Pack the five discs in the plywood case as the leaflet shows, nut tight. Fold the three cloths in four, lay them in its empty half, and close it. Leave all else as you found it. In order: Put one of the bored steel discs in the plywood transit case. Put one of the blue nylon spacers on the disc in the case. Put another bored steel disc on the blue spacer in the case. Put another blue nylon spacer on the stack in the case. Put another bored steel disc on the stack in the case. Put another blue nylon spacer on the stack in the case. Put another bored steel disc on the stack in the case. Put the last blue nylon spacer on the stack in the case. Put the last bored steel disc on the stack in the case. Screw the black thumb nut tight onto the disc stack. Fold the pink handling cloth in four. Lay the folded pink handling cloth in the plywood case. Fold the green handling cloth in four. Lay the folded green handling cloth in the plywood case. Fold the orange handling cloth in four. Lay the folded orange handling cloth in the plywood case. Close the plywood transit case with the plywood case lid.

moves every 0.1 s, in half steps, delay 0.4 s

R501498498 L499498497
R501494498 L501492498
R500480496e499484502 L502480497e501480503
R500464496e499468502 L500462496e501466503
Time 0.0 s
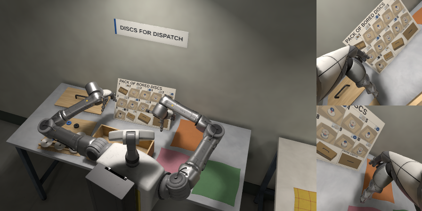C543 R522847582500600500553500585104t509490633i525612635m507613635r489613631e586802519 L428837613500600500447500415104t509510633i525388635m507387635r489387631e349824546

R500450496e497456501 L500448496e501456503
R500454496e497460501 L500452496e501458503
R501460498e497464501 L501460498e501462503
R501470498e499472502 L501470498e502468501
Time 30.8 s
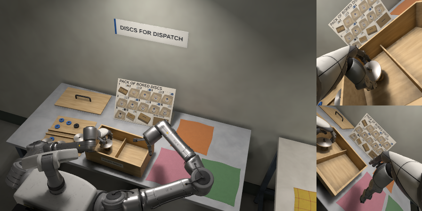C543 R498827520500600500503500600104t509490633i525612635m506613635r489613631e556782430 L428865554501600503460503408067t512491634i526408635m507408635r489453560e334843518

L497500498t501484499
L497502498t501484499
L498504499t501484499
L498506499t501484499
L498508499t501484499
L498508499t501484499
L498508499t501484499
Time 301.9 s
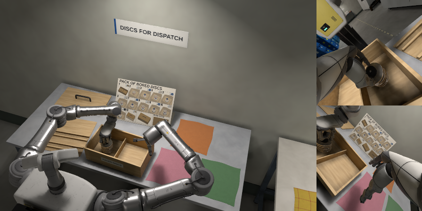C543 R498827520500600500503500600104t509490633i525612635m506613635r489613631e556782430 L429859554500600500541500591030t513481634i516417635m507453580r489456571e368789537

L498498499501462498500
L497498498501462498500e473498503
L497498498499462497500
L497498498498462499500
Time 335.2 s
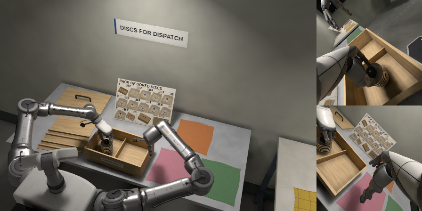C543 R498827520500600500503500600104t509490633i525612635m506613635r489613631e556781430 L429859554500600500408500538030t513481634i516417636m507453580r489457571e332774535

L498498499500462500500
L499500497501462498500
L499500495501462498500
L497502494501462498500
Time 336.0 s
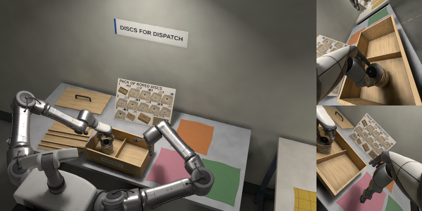C543 R498827520500600500503500600104t509490633i525612635m506613635r489613631e556781430 L429859553499600500402499482030t513481634i516417636m507453580r489457571e328767533

L498500499500462500500
L498498499500462500500
L498498499500462500500
L499500497500462500500e515518506
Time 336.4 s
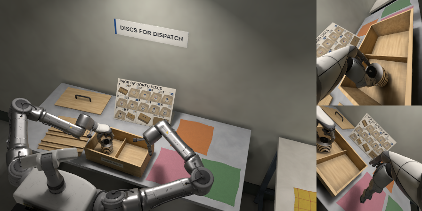C543 R498827520500600500503500600104t509490633i525612635m506613635r489613631e556781430 L429859554500600500411500455030t513481634i516417636m507453580r489457571e323778533

L499500497502462501500
L499498497502462501500
L498498499500462500500
L498500499500462500500
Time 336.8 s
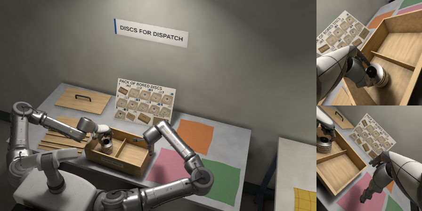C543 R498827520500600500503500600104t509490633i525612635m506613635r489613631e556781430 L429859554500600500427500431030t513481634i516417636m507453580r489457571e325783533

L498498499502464501500e533506510
L499498497502478501500
hold
hold
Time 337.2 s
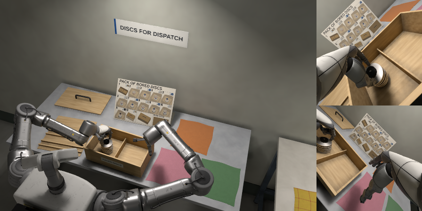C543 R498827520500600500503500600104t509490633i525612635m506613635r489613631e556781430 L429859554501600500449500414030t513481634i516417636m507453580r489457571e329786535

hold
Lt500499500i500503500
Lt501495500i500506500
hold
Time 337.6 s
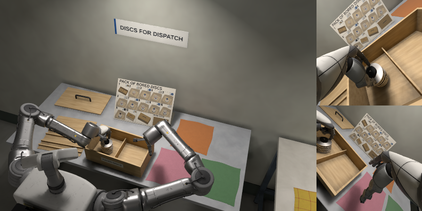C543 R498827520500600500503500600104t509490633i525612635m506613635r489613631e556781430 L429859554500600500461500408030t513481634i516417636m507453580r489457571e332786535

Lt501496500i500506500
Lt501496500i500506500
Li500506500
Lt500499500i500503499
Lt501487497i502515496m500500499r500499499
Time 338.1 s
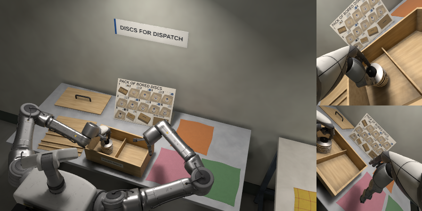C543 R498827520500600500503500600104t509490633i525612635m506613635r489613631e556781430 L429859554500600500461500408023t514477634i517423636m507453580r489457571e332786535

Lt502475493i504526491m500500496r500500497
Lt503467488i505534486r500500497
Lt503468489i505533487m500500497r500500497
Lt503467489i504534487m500500497r500500497
Lt503468489m500500497r500500497
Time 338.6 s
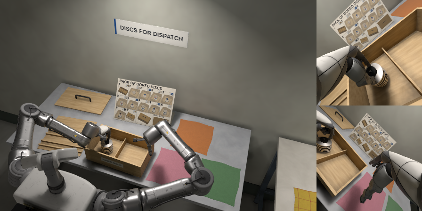C543 R498827520500600500503500600104t509490633i525612635m506613635r489613631e556781430 L429859554500600500461500408019t514475634i517426636m507453579r489456570e332786535

Lt503467489m500500497r500500497
Lt503467488i506533486m500500497r500499497
Lt503467488m500500497r500499497
L497498498500508500500t503467488m500500497
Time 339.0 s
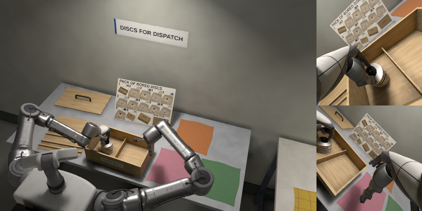C543 R498827520500600500503500600104t509490633i525612635m506613635r489613631e556781430 L429859554500600500461500408018t515474634i516427635m507453574r489456566e332786535

L499498497499518502500t503467488m500499497r500499498
L499498497499524502500t503468489
L499498497498524499500t503468489r500499499
L499498497499524497500t503467488r500498499
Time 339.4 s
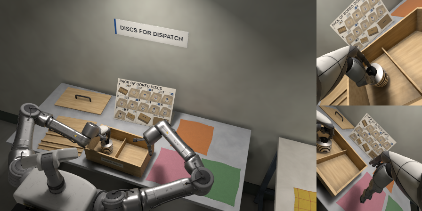C543 R498827520500600500503500600104t509490633i525612635m506613635r489613631e556781430 L429859554500600500461500408018t515474634i519427636m507453571r489456562e331786535

L499498497500524500500t504467488
L499498497500524500500t504467488
L499498497500524500500t504467488
L499498497498526499500t504467488
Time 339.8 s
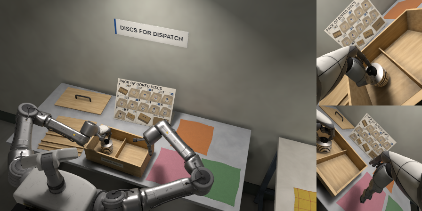C543 R498827520500600500503500600104t509490633i525612635m506613635r489613631e556781430 L429859554500600500446500416018t515474634i519427636m507452568r489454561e328785534

L499498497498526499500t504467488e492482498
L499498497500524500500t504467488
L499498497500524500500t505467488
L499498497500524500500t505467488
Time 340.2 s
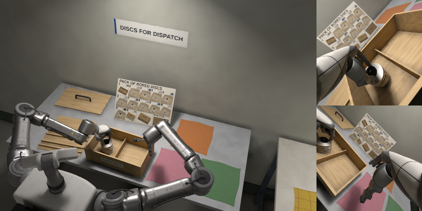C543 R498827520500600500503500600104t509490633i525612635m506613635r489613631e556781430 L429859554500600500432500427018t515474634i519427636m507452568r489453560e325783534

L498498496500524500500t505467488
L498498496498524499500t505467488
L499498497498524499500t505467488
L499498497500524500500t505467488
